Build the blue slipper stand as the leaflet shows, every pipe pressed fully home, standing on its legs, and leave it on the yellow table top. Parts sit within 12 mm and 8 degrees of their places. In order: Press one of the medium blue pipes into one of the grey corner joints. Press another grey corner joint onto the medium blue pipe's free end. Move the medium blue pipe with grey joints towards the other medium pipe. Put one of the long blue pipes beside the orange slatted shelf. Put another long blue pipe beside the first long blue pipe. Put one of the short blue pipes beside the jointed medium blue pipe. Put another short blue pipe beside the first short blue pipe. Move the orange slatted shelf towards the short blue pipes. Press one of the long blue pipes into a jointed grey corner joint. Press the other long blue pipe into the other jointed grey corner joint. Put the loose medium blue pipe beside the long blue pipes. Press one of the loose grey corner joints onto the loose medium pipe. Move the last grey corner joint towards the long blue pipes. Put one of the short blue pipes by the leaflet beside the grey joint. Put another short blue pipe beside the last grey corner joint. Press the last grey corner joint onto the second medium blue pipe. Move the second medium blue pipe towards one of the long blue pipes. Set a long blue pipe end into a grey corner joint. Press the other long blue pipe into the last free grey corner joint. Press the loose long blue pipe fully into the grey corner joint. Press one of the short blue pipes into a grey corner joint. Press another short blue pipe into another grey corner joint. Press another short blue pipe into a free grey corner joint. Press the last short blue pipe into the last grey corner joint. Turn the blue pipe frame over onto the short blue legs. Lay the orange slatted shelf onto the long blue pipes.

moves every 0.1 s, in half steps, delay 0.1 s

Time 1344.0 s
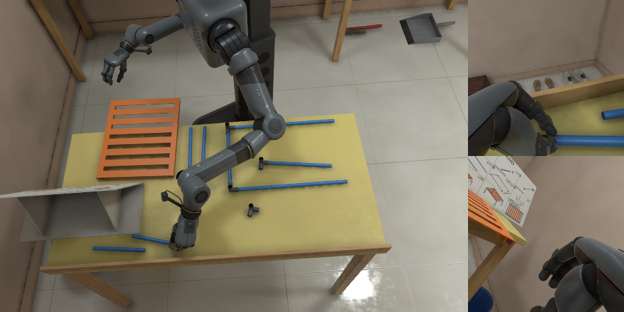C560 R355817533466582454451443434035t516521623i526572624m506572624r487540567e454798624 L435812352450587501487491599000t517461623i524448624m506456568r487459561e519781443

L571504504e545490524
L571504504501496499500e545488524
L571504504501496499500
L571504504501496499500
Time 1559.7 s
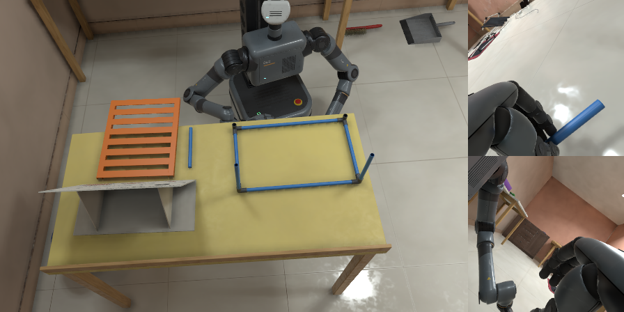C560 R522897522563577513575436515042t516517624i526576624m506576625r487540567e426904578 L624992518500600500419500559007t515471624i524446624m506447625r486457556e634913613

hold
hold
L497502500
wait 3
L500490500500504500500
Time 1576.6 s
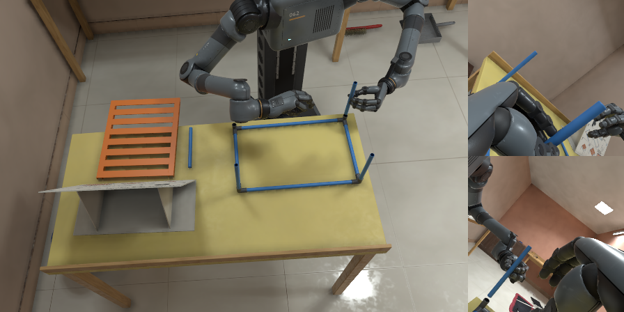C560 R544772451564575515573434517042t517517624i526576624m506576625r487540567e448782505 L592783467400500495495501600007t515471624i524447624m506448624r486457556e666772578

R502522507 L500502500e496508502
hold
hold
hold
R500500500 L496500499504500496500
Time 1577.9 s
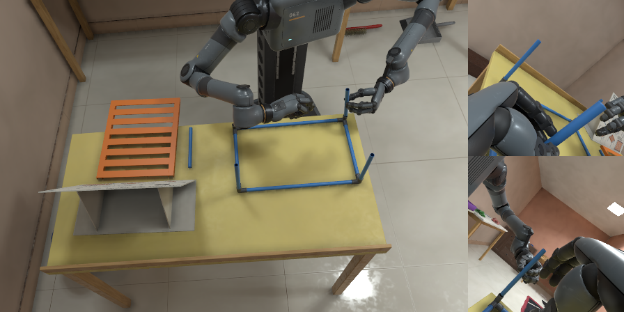C560 R544775452562576517573435521042t517517624i526576624m506576625r487540567e448782504 L588785465401516496495492600007t515471624i524447624m506448624r486457556e675756568

L499504501
L497502500
L497502497
L499502499499500501500
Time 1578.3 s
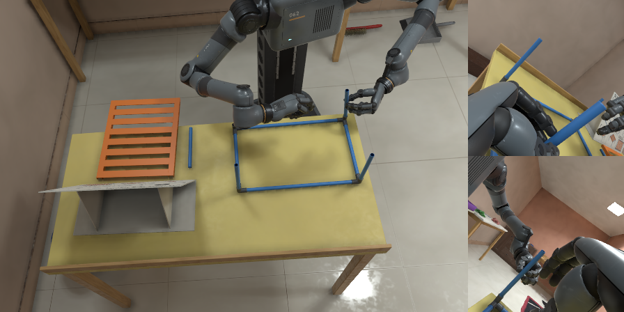C560 R544775452562576517573435521042t517517624i526576624m506576625r487540567e448782504 L588786465401516496495493600007t515471624i524447624m506448624r486457556e675756567

L501502501497500503500
L507504507494500510500
L513504509490500518500
L513504506494500513500
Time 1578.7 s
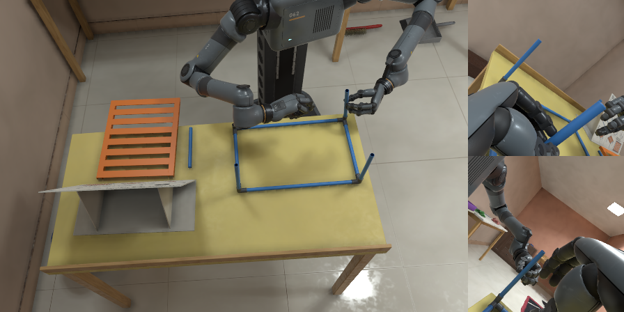C560 R544775452562576517573435521042t517517624i526576624m506576625r487540567e448782504 L588786466401511496495496600007t515471624i524447624m506448624r486457556e670767573

L506502503497500506500
hold
hold
L503502503497500503500
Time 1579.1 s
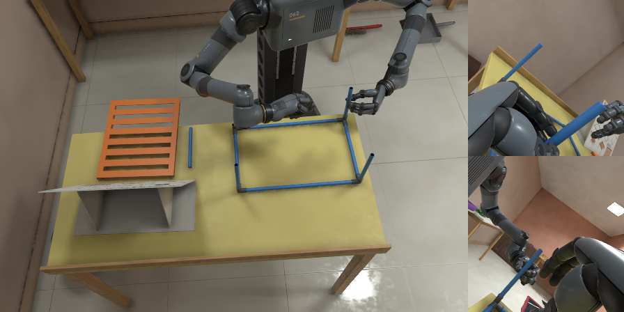C560 R544775452562576517573435521042t517517624i526576624m506576625r487540567e448782504 L590787466400506496495498600007t515471624i524447624m506448624r486457556e668770575

L507508507495500509500
L509510505495500509500
L507512504495500509500
L504510501
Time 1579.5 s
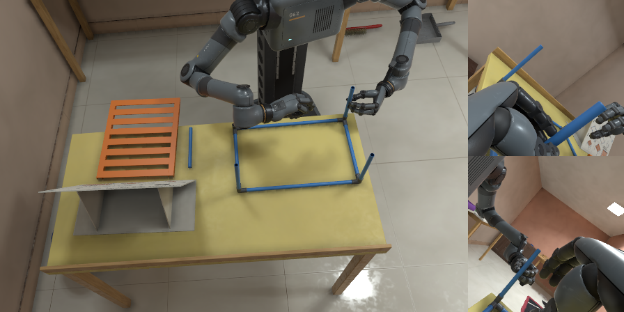C560 R544775452562576517573435521042t517517624i526576624m506576625r487540567e448782504 L591788467400501495495501600007t515471624i524447624m506448624r486457556e663777578

L501508501
hold
L500504500
hold
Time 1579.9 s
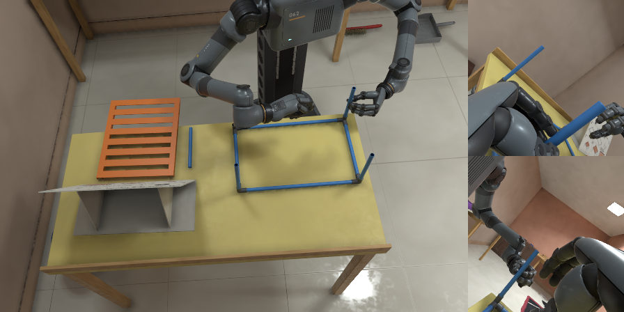C560 R544775452562576517573435521042t517517624i526576624m506576625r487540567e448782504 L591789468400499495495502600007t515471624i524447624m506448624r486457556e662778579

L500500500
Lt502488498i500505498m500506497
Lt501496499i500502499m500502499
L500498500t500501500i500499500m500499500
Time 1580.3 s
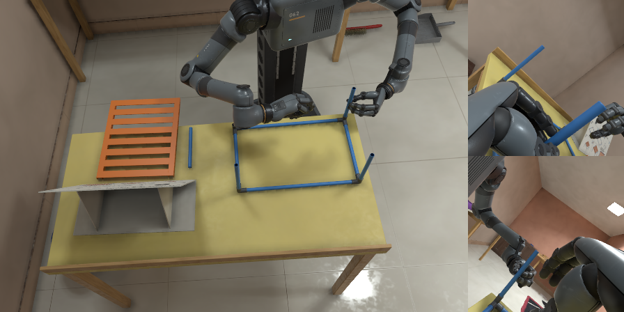C560 R544775452562576517573435521042t517517624i526576624m506576625r487540567e448782504 L591789467400499495495502600008t515472625i524447624m506448624r486457556e662778579

Li500499500m500499500
Lt500501500i500498500m500498500
Lt500502500i500497500m500498500
Lt500505499i501492500m500493499r500501502
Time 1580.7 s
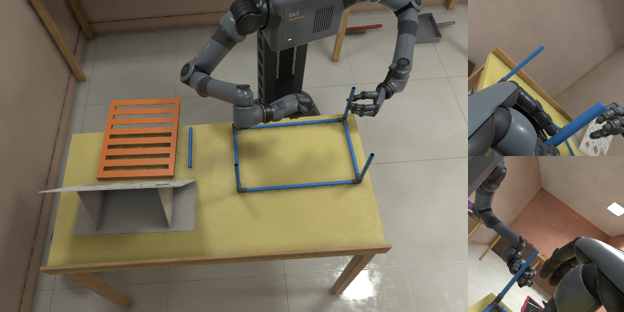C560 R544775452562576517573435521042t517517624i526576624m506576625r487540567e448782504 L591789467400499495495502600012t515474625i524445624m506445625r486457556e662778579

Lt501503499i501491500m500490500r500501505
Lt502499499r500501505
Lt502495500i500496501r500501505
Lr500501505
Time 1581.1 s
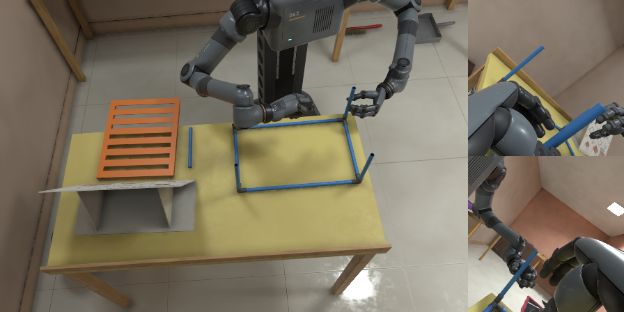C560 R544775452562576517573435521042t517517624i526576624m506576625r487540567e448782504 L591789467400499495495502600022t516475624i525436624m506436625r487458562e662778579

L497500500r500501505
L494500500
L494500500
L494500500
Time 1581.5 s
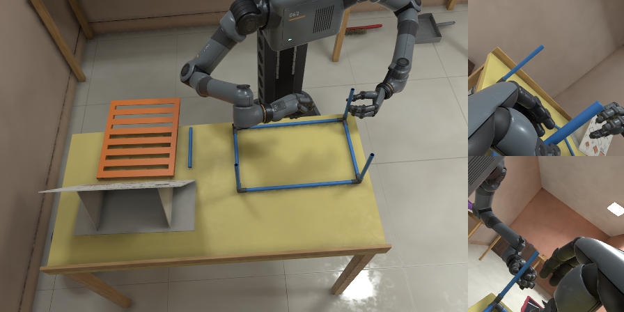C560 R544775452562576517573435521042t517517624i526576624m506576625r487540567e448782504 L591789467400499495495502600020t517472624i525435625m506435625r487459566e662778579

hold
hold
Lt500496500i500503500m500503500
Lt500494500i499506500m500505500
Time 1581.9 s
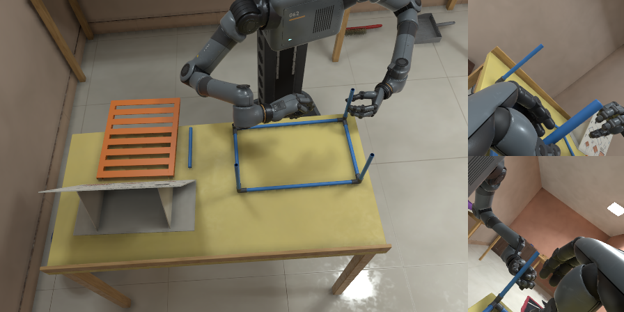C560 R544775452562576517573435521042t517517624i526576624m506576625r487540567e448782504 L590789467400499495495502600019t517471624i525436625m506436625r487459567e662778578

Lt500494500m500505500
Lt500494500i499506500m500505500
Lt500500499i500501500m500505500
Lt500497499i500503499m500501500
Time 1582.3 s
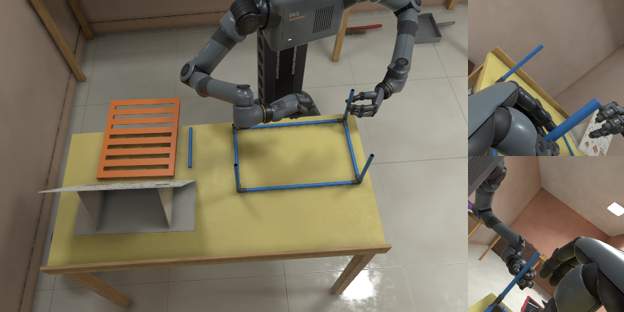C560 R544775452562576517573435521042t517517624i526576624m506576625r487540567e448782504 L590789467400499495495502600011t516468624i525440626m506441625r487459567e662778578

Lt501490497i500506498m500503498r500500499
Lt502482495i499508497m500505497r500500497
Lt503478493i499510497m500508496
Li499510496r500500497
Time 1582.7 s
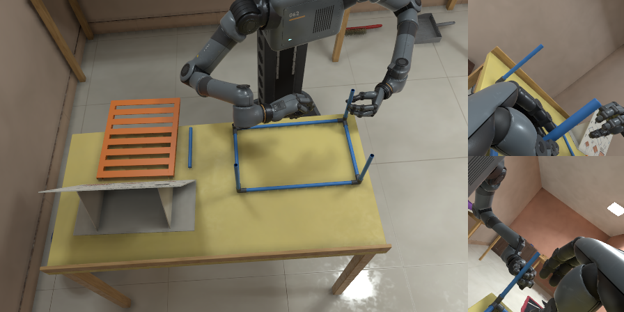C560 R544775452562576517573435521042t517517624i526576624m506576625r487540567e448782504 L590789467400499495495502600008t516466624i525441625m506442625r487459564e662778578

Li499511496r500500497
Lt502481493
Lr500500497
Lt503477491i499513495m500510495
Lt504470487i499516493m500513493r500500497
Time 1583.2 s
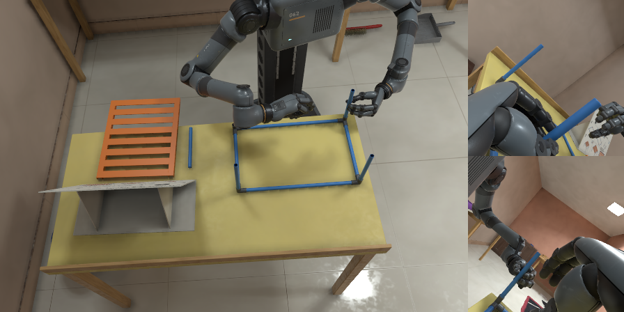C560 R544775452562576517573435521042t517517624i526576624m506576625r487540567e448782504 L590789467400499495495502600008t516466624i525441625m506442624r487459560e662778578

L500502500t504469486i499517493m500514493
L500504500r500499498
L500508500
L500510500
L500512500r500499499
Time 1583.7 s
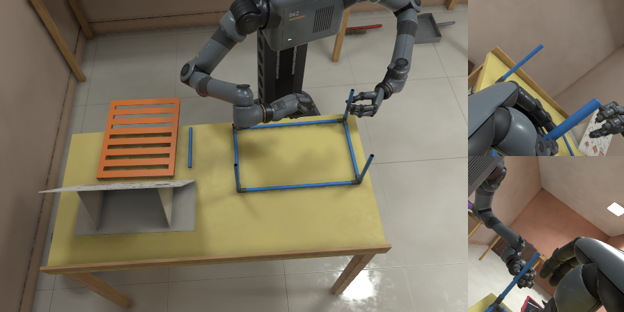C560 R544775452562576517573435521042t517517624i526576624m506576625r487540567e448782504 L590789468400499496496502600007t517465624i525441625m506442624r487458557e661779578

hold
L501512499
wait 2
L503508500
L503502500
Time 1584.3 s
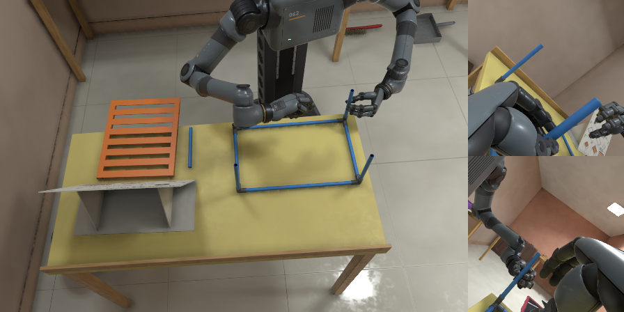C560 R544775452562576517573435521042t517517624i526576624m506576625r487540567e448782504 L590790467400498496496502600007t517465624i525441625m506442624r486458557e661779578

L501496499
L500488500
L500484500
L500486500
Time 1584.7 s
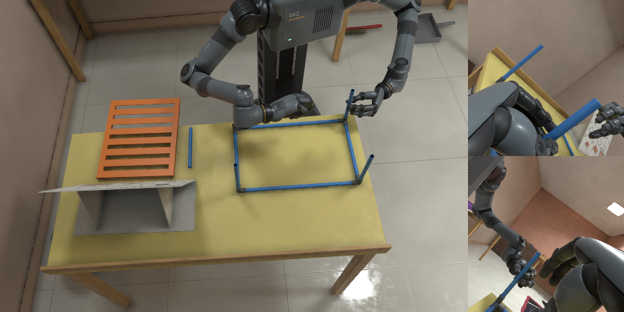C560 R544775452562576517573435521042t517517624i526576624m506576625r487540567e448782504 L590788467400499495495501600007t516465623i525441625m506442624r486458557e662777578

L500492500
hold
hold
L500506500
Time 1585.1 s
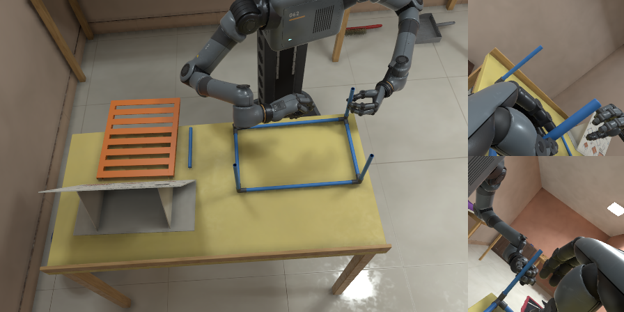C560 R544775452562576517573435521042t517517624i526576624m506576625r487540567e448782504 L590787467400499495495501600007t516465623i525441625m506442624r486458557e663777578

L499510501
L500510500
L500508500t503477491i499514495m500511495
Lt501492498i500505499m500504499
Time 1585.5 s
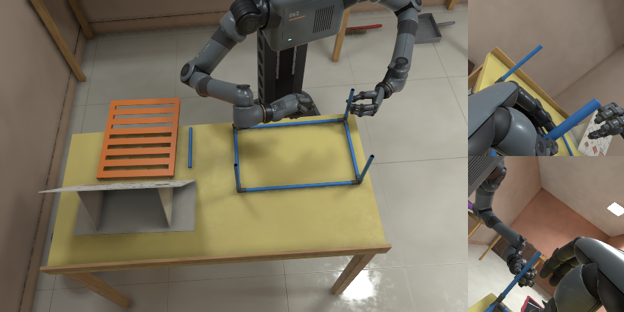C560 R544775452562576517573435521042t517517624i526576624m506576625r487540567e448782504 L590789467400499495495501600007t516465624i525441625m506442624r486458557e662778578

Lt500501500i500499500m500499500
L500500500t500501500i500499500m500499500
Lt500501499i500498499m500498499
Lt500501500i500498500m500498500
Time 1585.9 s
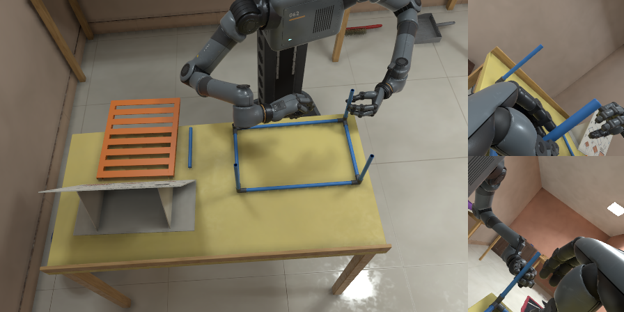C560 R544775452562576517573435521042t517517624i526576624m506576625r487540567e448782504 L590789467400499495495502600012t516468624i525439625m506440625r486458557e662778578

Lt500505500i501495500m500494500r500501502
Lt501511500i501490500m500490500r500501505
Li501490500m500490500r500502506
Lr500501506
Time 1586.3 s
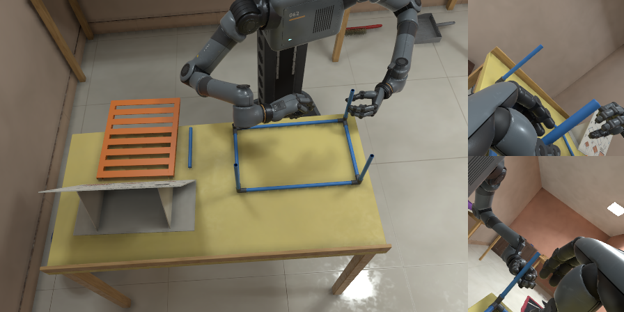C560 R544775452562576517573435521042t517517624i526576624m506576625r487540567e448782504 L590789467400499495495502600030t517477624i526430625m506431624r487459561e662778578

Lr500501505
hold
R497500500t500504500i500498500m500497500 L501498501t500501500m500499500r500500502
R489500501t500507500i500496500m500494500 L507492501t500502500i500498500m500497500e507488501
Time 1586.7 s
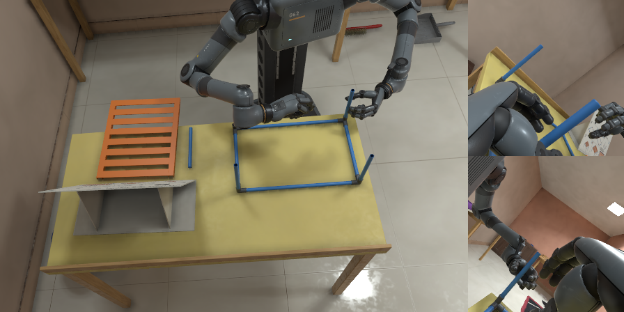C560 R544775452562576517573435521041t517518624i526575624m506575625r487540567e448782504 L590789467400499495495502600035t517479624i526427625m506428625r487460566e662778579

R476502500500502500500i500496500 L516486501
R453504498500506500500t500501500i500499500m500499500 L531488501t500502500
R432506498500508500500t501506499i500498500m500497499r500500499 L546496503
R413506498500510500500t500501500m500499500r500500501 L551500503
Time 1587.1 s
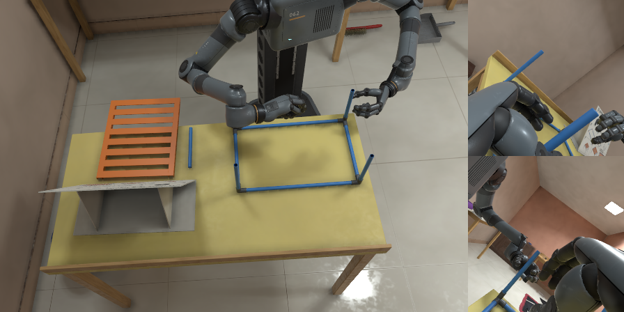C560 R534776452563576515574435518031t517524624i526572624m506570625r487540566e446782511 L597787468400499495495502600039t517481624i526426625m506425625r487460566e663776580

R402506496501512501500t500503499i500499500m500498499r500500499 L548500503
R398506497501512501500t500498500i500499500m500501500r500500501 L536500502
R398506497500512500500e484490548 L523500502
R398508497500512500500e485488543 L511500499
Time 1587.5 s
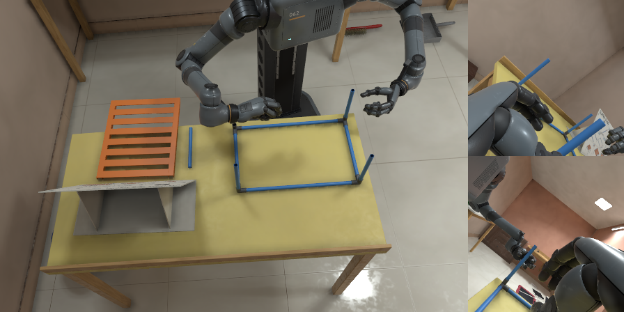C560 R513777451564576508575435511029t517525623i526570624m506570624r487540567e442780523 L605787468400499495495502600039t517481623i526425625m506425625r487460566e662776582

R398508497500512503500 L503500500
R401512497500510508500
R404518497501508514500
R408526495500504521500
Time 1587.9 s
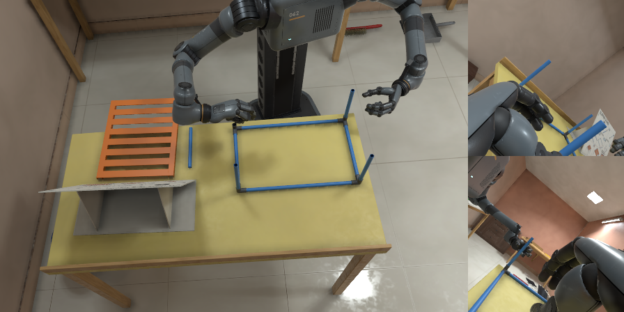C560 R491780450561579503579439505029t517524623i526570624m506570624r487540567e440778529 L605787468400499496495502600039t517481623i526425625m506425625r487460566e662776582

R413532495499502528500e477466501
R413536495499500534500
R415536496499500537500
R416536495499500537500
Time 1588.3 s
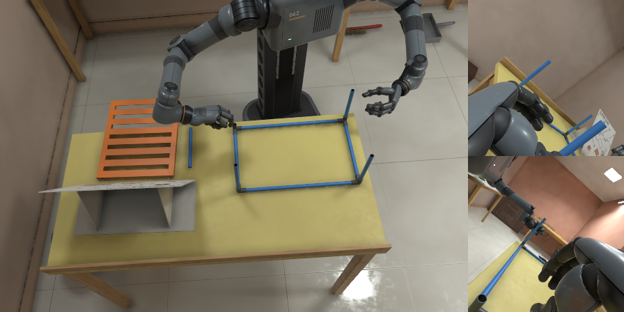C560 R472788449542591502591458504029t517524623i526570624m506570624r487540567e436771529 L605787468400499495495502600039t517481623i526425625m506425625r487460566e662776582

R416538495499500537500
R416540498499502537500e478454504
R418538496498502536500e473442506
R425534497498500533500e482456502
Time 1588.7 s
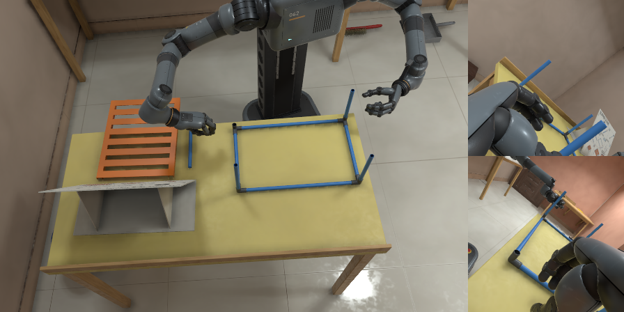C560 R452796448516599501599484504029t517524623i526570624m506570624r487540567e431762529 L605787468400499495495502600039t517481623i526425625m506425625r487460566e662776582

R438528498499500528500e490474499
R454522497500500521500
R473514497499500513500
R487504499
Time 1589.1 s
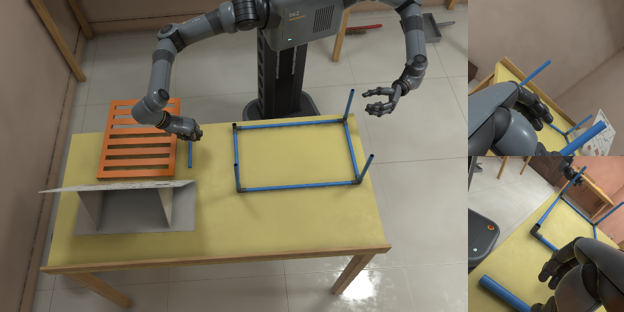C560 R441801447501600500600499504029t517524623i526570624m506570624r487540567e430758529 L605787468400499495495502600039t517481623i526425625m506425625r487460566e662776582

R497500500
hold
hold
R501504499
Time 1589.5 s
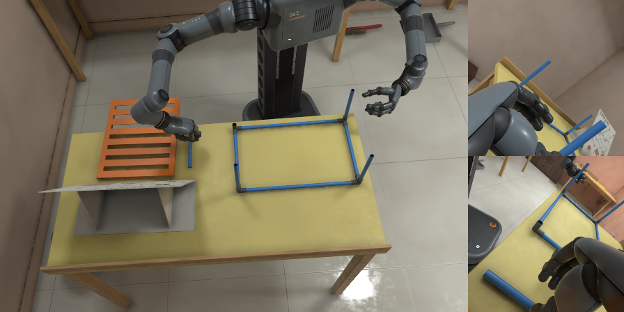C560 R441801447501600500600499504029t517524623i526570624m506570624r487540567e430758529 L605787468400499495495502600039t517481623i526425625m506425625r487460566e662776582

R501512496
R503522494500502500500
R502528491
R501532493
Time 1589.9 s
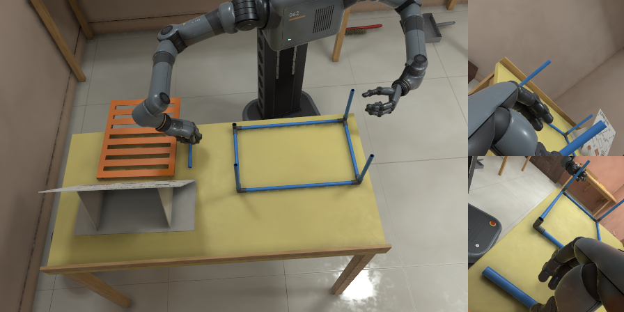C560 R441806446501600500600499503029t517524623i526570624m506570624r487540567e430760528 L605787468400499495495502600039t517481623i526425625m506425625r487460566e662776582

R501532496500502500500
R501528499
R500526500
R500524500
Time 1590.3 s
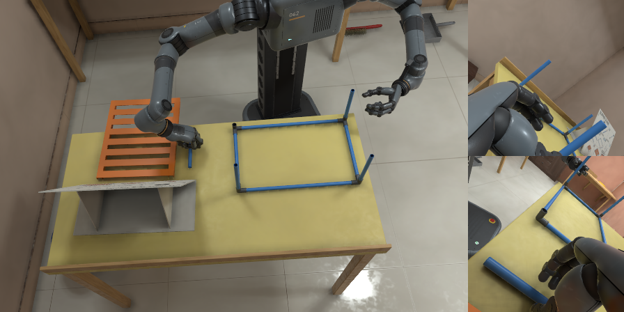C560 R441812445501600500600499502029t517524623i526570624m506570624r487540567e431762528 L605787468400499495495502600039t517481623i526425625m506425625r487460566e662776582

R501520501
R500514500
R500512500t500502500i500498500m500498500
Rt500504500i500496500m500496500
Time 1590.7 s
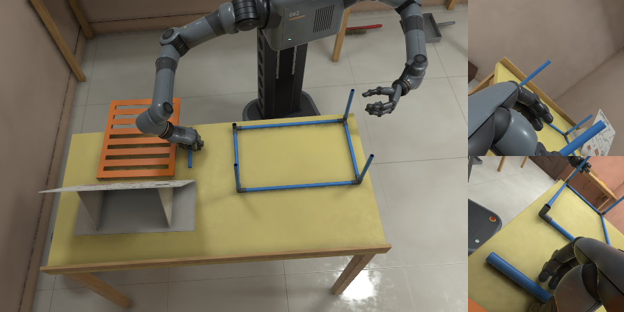C560 R441814445500600500600500502029t517524623i526570624m506570624r487540567e432762527 L605787468400499496495502600039t517481623i526425625m506425625r487460566e662776582

Rm500496500
Ri500495500m500496500
Rt500504500i500495500m500496500
Rt500505500i500495500m500496500
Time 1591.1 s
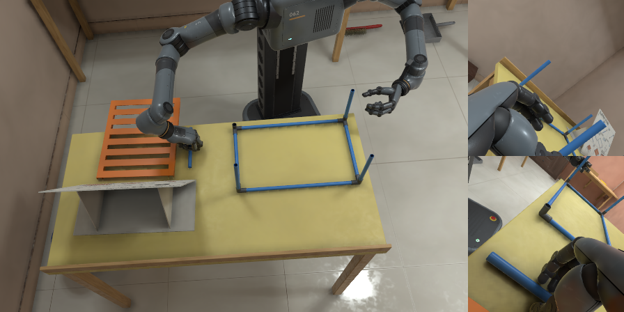C560 R441814445500600500600500502024t517525624i525566625m506564624r487540567e432762527 L605787468400499496496502600039t517481623i526425625m506425625r487460566e662776582

Ri499494500m500495500
Rt500506500i499494500m500495500
Rt500506500i499495500m500495500
Rt500507499i499494499m500495500
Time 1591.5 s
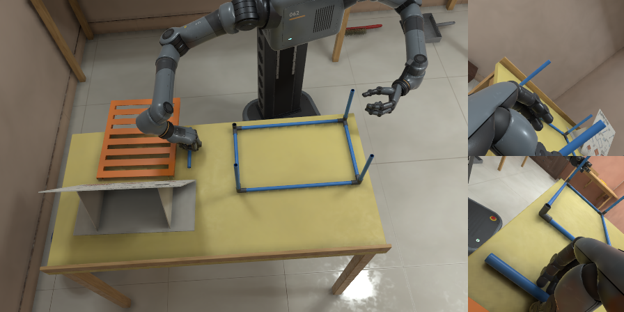C560 R441814445499600500600501502017t517526624i525559625m506559624r487540567e431762527 L605787468400499496496502600039t517481624i526425625m506425625r487460566e662776582

Rt500509499i499494499m500495500
Ri499495500m500495500
Ri500496500m500496500
Rt500507498i500500499m500499499r500500499
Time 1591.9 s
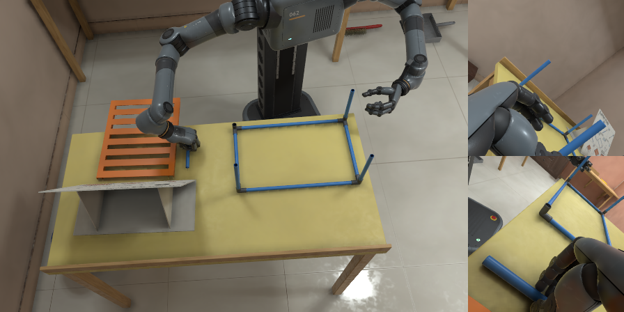C560 R441814445499600500600501502011t517527625i524554625m506554625r487540567e431762527 L605787468400499496496502600039t517481624i526425625m506425625r487460566e662776582

Rt500511497i500499498m500498498r500500498
Rt501516495i500497498m500496497r500500497
Rt501517496r500500497
Rr500500497
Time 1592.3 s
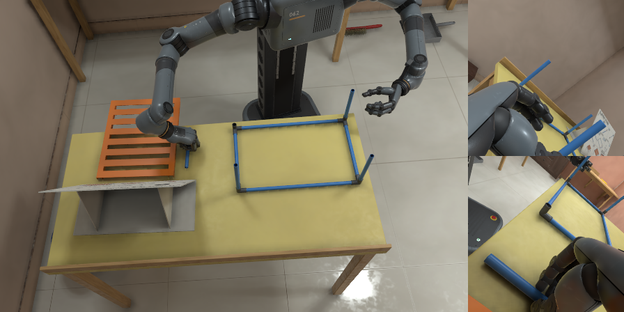C560 R441814445499600500600501502009t517529624i524554624m506553624r487540564e431762527 L605787468400499496496502600039t517481623i526425625m506425625r487460566e662776582

Rt501514497i500495499r500500497
Rr500500497
Rr500500497
R503510500r500500497
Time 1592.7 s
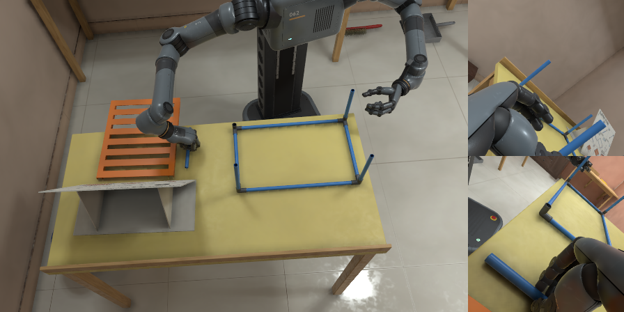C560 R441814445499600500600501502008t517529624i524554624m506553624r487540561e431762527 L605787468400499496495502600039t517481623i526425625m506425625r487460566e662776582

R503504500
R503494500r500501498
R501476501
R501456501501502499500
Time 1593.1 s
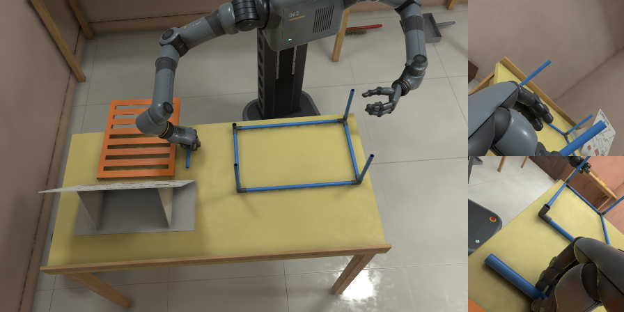C560 R442812445500600500600500503008t517530624i524555625m506554624r487541558e431762528 L605787468400499495495502600039t517481623i526425625m506425625r487460566e662776582

R504448504505506497500i500494497m500495498r500501499e493480499
R509452502510510495500e493480499
R511462502515516492500
R516470503519522490500
